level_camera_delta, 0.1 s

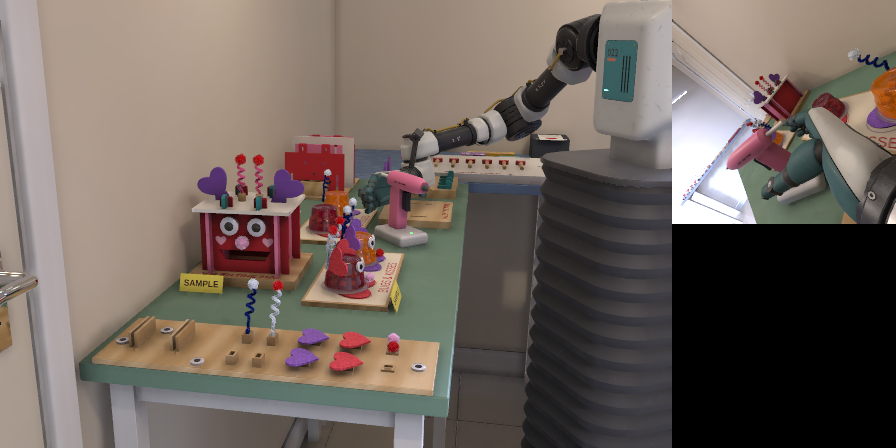R 123 340 1480, 15 7 -99, -99 -3 -15, 96, tips 15 -12 123, 21 104 125, 4 100 126, -12 99 123, -30 99 105. Base. Camera 434, 0 27 96, 100 0 0

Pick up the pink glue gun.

R500500500t500501500i500499500m500502500r500505498l502502499 B500500500
